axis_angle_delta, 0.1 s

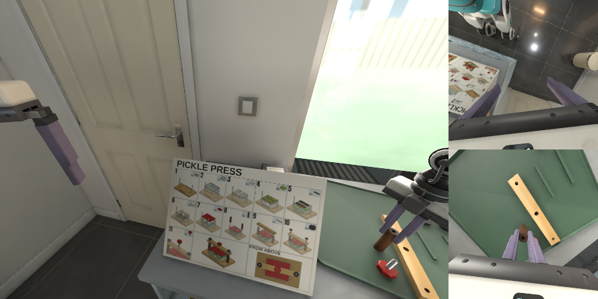R 445 -476 82, 0 0 -100, -92 -39 0, 22. L 361 356 331, 0 0 -100, -29 96 0, 128. Base. Camera 160 3 524, 86 3 -51, 3 -100 0

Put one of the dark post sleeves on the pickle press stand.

right position: 0.2 -0.1 1.1; rotation: 0.38 -0.92 -0.02 0.1; gripper: 1.6
left position: 0.0 0.0 0.0
base: 0.0 0.0 0.0
